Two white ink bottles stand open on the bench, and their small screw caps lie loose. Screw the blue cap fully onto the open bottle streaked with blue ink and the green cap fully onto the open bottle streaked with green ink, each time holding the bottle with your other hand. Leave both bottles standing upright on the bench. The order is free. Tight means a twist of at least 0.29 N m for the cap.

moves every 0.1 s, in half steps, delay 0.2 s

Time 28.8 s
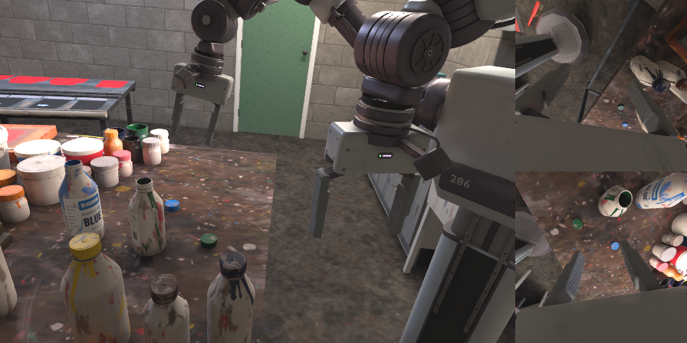C527 R462568405475597493404474487062e524483451 L537570338500600500407500463104e595478316

R389516484534398540500 L500534510500376500500
R389516484538400542500e464532470 L498534510500376500500
R389514484542402543500e462538470 L498534512500376500500
R393514485546406544500e463538466 L500534512500376500500
R401510486546416542500e464534460 L500534512500376500500
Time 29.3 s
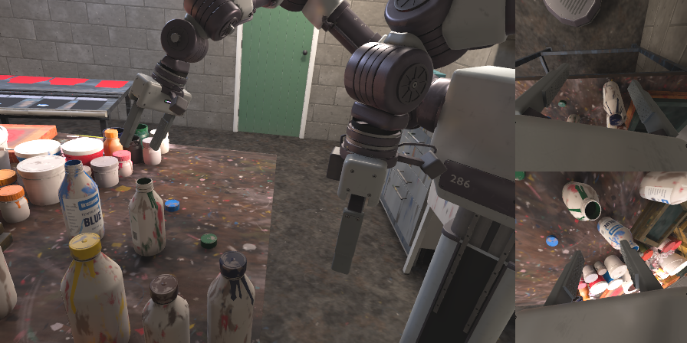C527 R432573401452587486466467412062e517488444 L536579341500600500493500400104e588489311

R415508486542428539500e466540470 L500532510500376500500
R435506490533446532500e471538479 L500532510500376500500e479530505
R457504493525464522500e478530484 L500532512500378500500e482526509
R478498499514480512500 L500532512498378500500e482522509
L500532514500378500500e481530507
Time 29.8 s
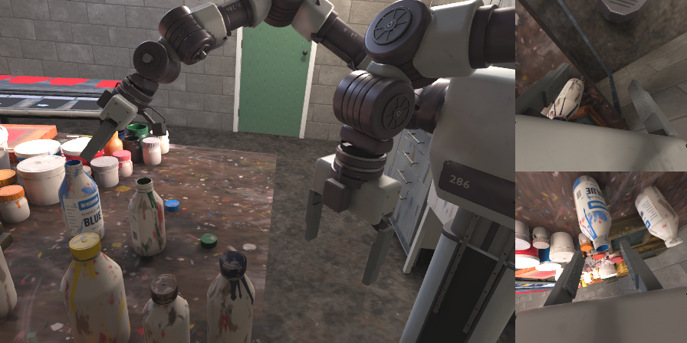C527 R413576398438576482524497403062e511495437 L535588344500600500582500443104e583497310

L498530512500376502500e481530507
L498530512500376502500e482526511
L496526514500376500500e482528511
R504498499 L493526517502378500500e483522518
L489522518504392503500e487526506
